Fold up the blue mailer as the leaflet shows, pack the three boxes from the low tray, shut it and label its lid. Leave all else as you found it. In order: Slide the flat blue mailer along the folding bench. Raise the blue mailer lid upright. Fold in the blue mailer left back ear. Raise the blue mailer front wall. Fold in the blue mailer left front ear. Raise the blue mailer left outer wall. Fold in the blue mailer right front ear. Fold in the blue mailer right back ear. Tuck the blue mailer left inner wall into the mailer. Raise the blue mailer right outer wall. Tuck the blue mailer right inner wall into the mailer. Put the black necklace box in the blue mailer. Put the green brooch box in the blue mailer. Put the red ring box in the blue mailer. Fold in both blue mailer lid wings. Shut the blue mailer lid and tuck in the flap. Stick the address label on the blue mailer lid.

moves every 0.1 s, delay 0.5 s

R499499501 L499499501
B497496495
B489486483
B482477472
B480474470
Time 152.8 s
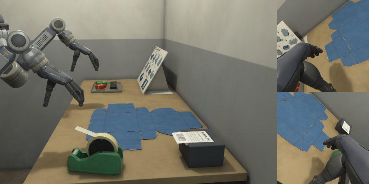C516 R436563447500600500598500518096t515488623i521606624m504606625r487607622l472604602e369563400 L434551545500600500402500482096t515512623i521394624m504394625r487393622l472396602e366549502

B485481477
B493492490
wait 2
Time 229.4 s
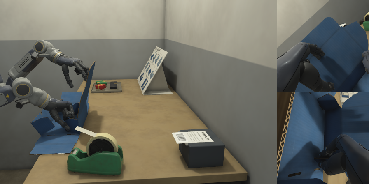C516 R430598475546586479545497589000t511538624i523549625m506549621r490542556l478542551e336582425 L436559507539591484416542534075t515499624i524408626m507410625r490459566l479461559e340576527

L467505534495497506500
L474509533491496508500
L484513529488495510500
L492515525487494512500
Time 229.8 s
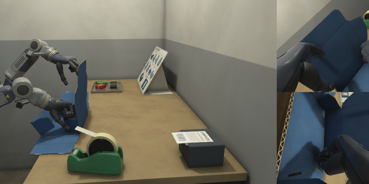C516 R430598475546586479545497589000t511538624i523549625m506549621r490542556l478542551e336582425 L424557518540590485416543533077t515499624i524408626m506407625r490459566l479461559e333580531

L496515523487494512500
L497514522488494511500
L496515522488494511500
L496515522487494511500
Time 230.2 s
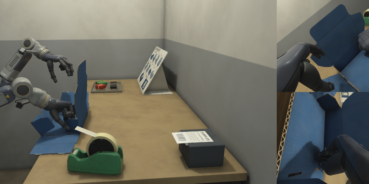C516 R430598475546586479545497589000t511538624i523549625m506549621r490542556l478542551e336582425 L409558532535591478412540526076t515499624i524408626m506408625r490459566l479461559e326583535

L497515522487493511500
L497516522487493511500
L496516522487494511500
L496516522488494511500
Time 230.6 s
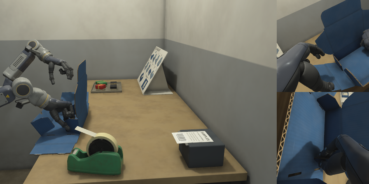C516 R430598475546586479545497589000t511538624i523549625m506549621r490542556l478542551e336582425 L404564542522590463405528511076t515499624i524408626m506408625r490459566l479461559e327583537

L496518522488494511500
L496521519488494510500
L498528510492496507500
R500524497 L501531501497498504500
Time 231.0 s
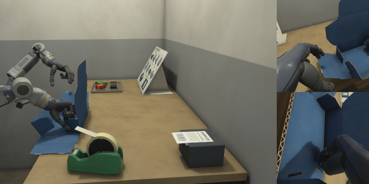C516 R430598475546586479545497589000t511538624i523549625m506549621r490542556l478542551e336582425 L401570552513583446401513497076t515499624i524408626m506408625r490459566l479461559e329582539

L502521498
hold
hold
hold
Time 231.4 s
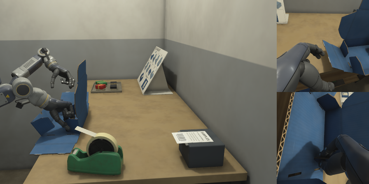C516 R430598475546586479545497589000t511538624i523549625m506549621r490542556l478542551e336582425 L398578561506573431401496487076t515499624i524408626m506408625r490459566l479461559e331581542

hold
hold
L503501499
L504501499
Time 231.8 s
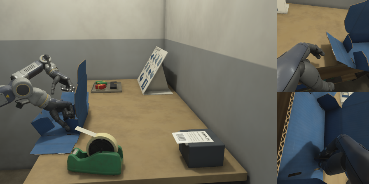C516 R430598475546586479545498589000t511538624i523549625m506549621r490542556l478542551e336582425 L397586561505571429401492485076t515499624i524408626m506408625r490459566l479461559e327583541

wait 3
L503505489500501503500
L504509478499501505500
L504508474500501503500
L503505475501501499500
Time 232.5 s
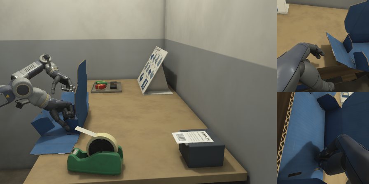C516 R430598475546586479545498589000t511538624i523549625m506549621r490542556l478542551e336582425 L397586561505571430401492485076t515499624i524408626m506408625r490459566l479461559e327583541

L503499475503500492500
L502494475505498486500
L501493474505496484500
L500494474505494485500
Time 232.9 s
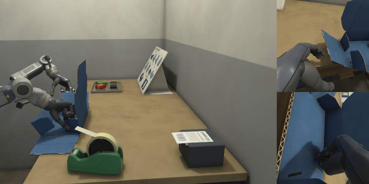C516 R430598475546586479545498589000t511538624i523549625m506549621r490542556l478542551e336582425 L398588555501570429402488486076t515499624i524408626m506408625r490459566l479461559e326583540

L499498476505490488500
L498501478505486491500
L497502479504484492500i500501500
L497502478504484492500
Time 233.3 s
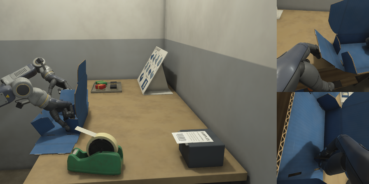C516 R430598475546586479545498589000t511538624i523549625m506549621r490542556l478542551e336582425 L398587544513573433401504484076t515499624i524408625m506408625r490459566l479461559e314586536

L500502479504485493500
L503502481504486494500e482493496
L509500484504490496500i501502500e498499490
L517499488504495499500i501503500
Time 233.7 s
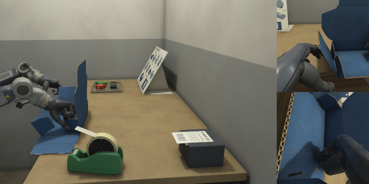C516 R430598475546586479545498589000t511538624i523549625m506549621r490542556l478542551e336582425 L398585535536574444408522469077t515499624i524407625m506408625r490459566l479461559e290586537

L524499493505500501500
L527500496505505502500
R501525498 L523500496506510504500i501500500
L515500494508513505500i501499500
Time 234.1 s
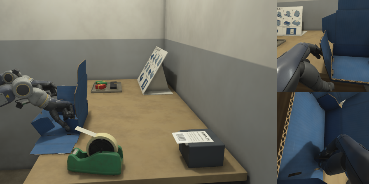C516 R430598475546586479545498589000t511538624i523549625m506549621r490542556l478542551e336582425 L397585527555573459419534451077t515499624i523407625m506408625r490459566l479461559e274581540

L510501492510514505500t501498500
L508502490512514505500
L507503489512515505500
L507504488512515505500t500497501i504500501
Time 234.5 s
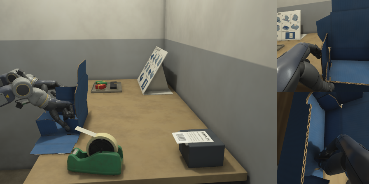C516 R430598475546586479545498589000t511538624i523549625m506549621r490542556l478542551e336582425 L406584524553576463418536456077t515500624i523409625m506408625r490459566l479461559e284585538

L506505488511516505500
L505506489510517504500t500496501i504502501
L504506490510517504500
L503507489510516505500t500494500i499503500m501503500
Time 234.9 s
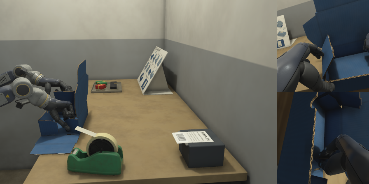C516 R430598475546586479545498589000t511538624i523549625m506549621r490542556l478542551e336582425 L408584522541585466409535479078t515500624i522407625m506408625r490459566l479461559e294586538

L504509490510514509500t500487500i498506500m501508500r500500497l500499498
L504512491511511513500t501480500i498509501m501512500l501500497
L503513493511510514500t501486500i499505500m501509500r500500497l501499497
L500513498511511513500t501489500i499504500m501509500r500500497l501499498
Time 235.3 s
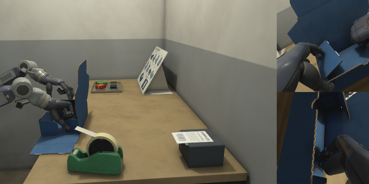C516 R430598475546586479545498589000t511538624i523549625m506549621r490542556l478542551e336582425 L409584519530591473406533506078t515499625i525406626m505407625r490459566l479461559e304587538

L499513502511513510500t501494500i500500499m500505501l501499498
L499512504511514506500t500498500i500498500m500504501r500500497l500500498
L499511506511514502500t499502500i500497500m500502501l500500498
L499510507511514500500t499499499i500501500m500506500r500499498
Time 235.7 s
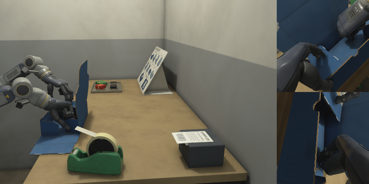C516 R430598475546586479545497589000t511538624i523549625m506549621r490542556l478542551e336582425 L409586516515597483406519528066t514493625i524414626m506410624r490459563l479461557e315586538

L500508507510515498500t499499500i500502500m500506500r500499500l500500501
L501507508509516497500t498499500i500501500m499505500r500500502
L502508508508516496500t497500500l500500502
L504507507507515495500t498507500i500494500m499497500r500500503l500500502
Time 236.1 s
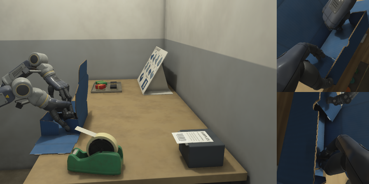C516 R430598475546586479545497589000t510538624i523548625m506549621r490542556l478542551e336582425 L408588517504600498412504547061t516489625i523414626m507412625r490459560l479460554e323584538

L505507508506515494500i500495500m500498500r500501505l500501504
L506506508506516494500t500508500i500494500m500495500
L507506507505516495500r500500502
L508506505505516496500r500500501
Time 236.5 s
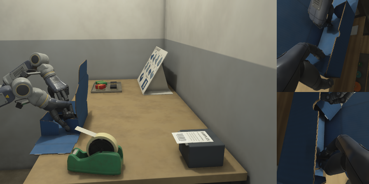C516 R430598475546586479545497589000t510538624i523548625m506549621r490542556l478542551e336582425 L407590520511599511426501567061t516490625i523415626m507411625r490459561l478460555e324584539

L509506504505517497500m499500501
L511506503505518498500
L512506503505517499500
L512506502504517499500m500501500e515494509
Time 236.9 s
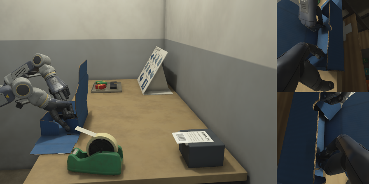C516 R430598475546586479545497589000t510538624i523548625m506549621r490542556l478542551e336582425 L409591522524596515445501584074t515497625i523409626m507407625r490460565l478461559e323584541

L511505502504516499500i500502500
L510505502504514499500
L508504501503509500500i500503500
Li500504500m500501500
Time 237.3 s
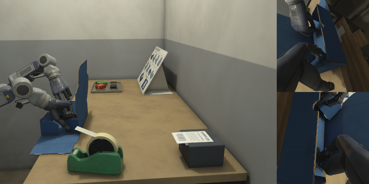C516 R430598475546586479545497589000t510538624i523548625m506549621r490542556l478542551e336582425 L413592524533593514469497595078t515499625i524406626m506406626r490460566l478461559e327583543

hold
L503503500500500500500
hold
Lt500501500i498502501m499500500
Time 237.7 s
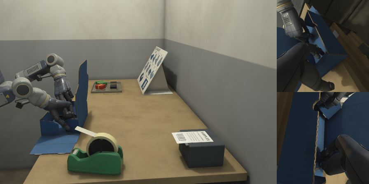C516 R430598475546586479545497589000t510538624i523548625m506549621r490542556l478542551e336582425 L416593524538592511492492599078t515499625i524406625m506407626r490460566l478461559e333580546

Lt502486500i497500501m498516500
Lt503470500m498515500
Lt503469500i498510500m499515499
Lt502476500i500519501m499516498
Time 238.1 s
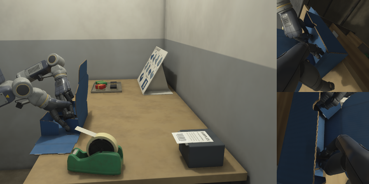C516 R430598475546586479545497589000t510538624i523548625m506549621r490542556l478542551e336582425 L416593524538592510494492599077t515499625i524407625m506408626r490460566l478461559e334580546

Li500519500m499517497
Li500517499m500517496
Lt500498499i500519497m501516495
Li499518496m502515496
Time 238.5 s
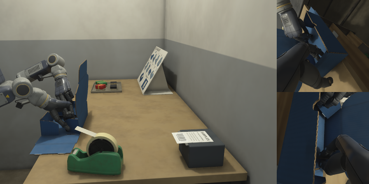C516 R430598475546586479545497589000t511538624i523548625m506549621r490542556l478542551e336582425 L416593524538592510493492599054t517480625i521407626m504416626r490460566l478461559e334580546

Li499517495m502510498
Li499509497m501502501
Li500499500m501491504
Li500488502m499483504
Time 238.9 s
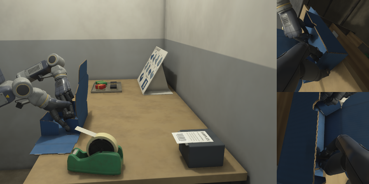C516 R430598475546586479545497589000t511538624i523548625m506549621r490542556l478542551e336582425 L417594524538592510494492599020t519463625i521427626m503430624r490460566l478461559e334580546

Li501483503m498485503
Li501481502m499495500
Li502484501m500503499
R500523498499499506500 Lt496496500i503500499m503508498
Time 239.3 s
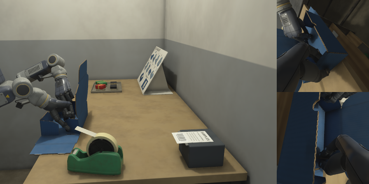C516 R430598475546586479545497589000t511538624i523548625m506549621r490542556l478542551e336582425 L417594524538592510493491599009t519463624i520439623m505438623r490460566l478461559e334580546

R501516499499499508500 Lt496497500i502495499m502503499
R502508500499499509500 L502501500499500501500t497497500i501494499
R503501501500500508500 L502501499496501501500t500498499i500501500m500504499
R503496501500500506500 L502501498494501501500t502481491i499515499m500513496r500499498l501500499
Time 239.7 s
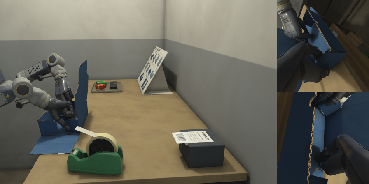C516 R430598475546586479545497589000t511538624i523549625m506549621r490542556l478542551e336582425 L417593524538592510493492599027t519463624i521418626m504423627r490460566l478461559e334580546

R500497501 L500501498496500501500t505465480i498524497m500520493r500500497l501500497
R498501501500499502500 L499500498498500500500t506458473i498523495m499521491
Lt505465478i499514497m499519492r500500497
Lt505468480i500510498m499520492r500500497l501499498
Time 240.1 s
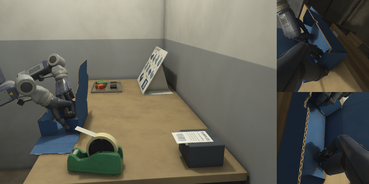C516 R430598475540589479545502589000t512538624i523549625m506549622r490542556l478542551e340581425 L417594524538592509493493600028t515461625i524411625m506426626r490460566l478461559e334580546

Lm499519492l501499498
Lr500500497l500499498
Lr500500497l500500498
Ll500500498
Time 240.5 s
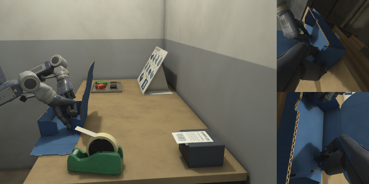C516 R432596475537590478545503589000t512537624i523549625m506549622r490542556l478542551e344580425 L418594524537593504494498600004t517451621i522432623m506433624r490460563l479461557e334580546

Lr499499497l500499498
hold
hold
L499503498496500498500t504472482i499508498m498518492r500499499l500499499
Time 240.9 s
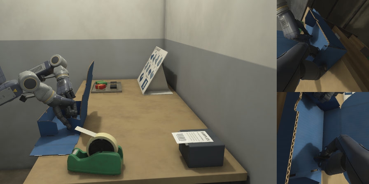C516 R431596475537590478545503589000t512537624i523549625m506549622r490542556l478542551e344579425 L417594524537593504494498600003t517451621i523432624m507433624r491460560l479460554e334580546

R496502503 L499506498492500497500t503477487i499505499m498515494
L499509499489499496500t502481490i499502499m499513495r500498499
L500513499488499496500t503484492i500501500m499511496
L500517499489499498500t503486493i500499500m499510496
L500520499492499500500t502485493m499509497
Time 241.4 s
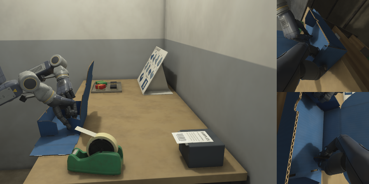C516 R431596475537590478545503589000t512537624i523549625m506549622r490542556l478542551e344579425 L417594524537593503494499600003t517451621i523432624m507433624r490459557l479459552e334580546

L501525498496500501500t502486493i500498500m500509496
L501527497t502488494m500509496
L500527497t502489495
L500525496t502490496i500499500m499509497
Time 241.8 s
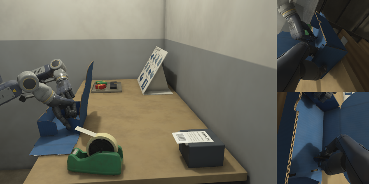C516 R431596474537590478545503589000t512537624i523549625m506549622r490542556l478542551e344579425 L417595524543589489495515599004t516452621i523432624m506433625r490456558l478458551e329582546

Rt509543475m499484489 L500515497
L500505497
L501504497
L501504497
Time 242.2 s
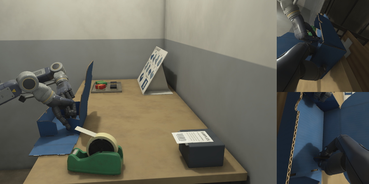C516 R431596474537590478545503589000t512537624i523549625m506549623r490542556l478542551e344579425 L417596524547587483495522597004t515450620i523430624m507431625r490456558l478458551e327582546

hold
Lt502491496
hold
L500503497504500501500
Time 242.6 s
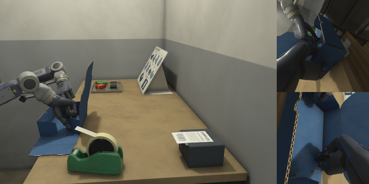C516 R431596475537590478545503589000t512537624i523549625m505549622r490542556l478542551e344580425 L417596524544588483495521598005t515450621i523429624m506431625r490457557l478458551e328582546

L500502496508500502500
R497503503501499499500 L500500496511500503500
R497504502501499496500 L499499496513500503500
R497504501500499495500 L499499495513500503500t501490496m500510497
R498505500500499495500 L499499495510500502500i500501500
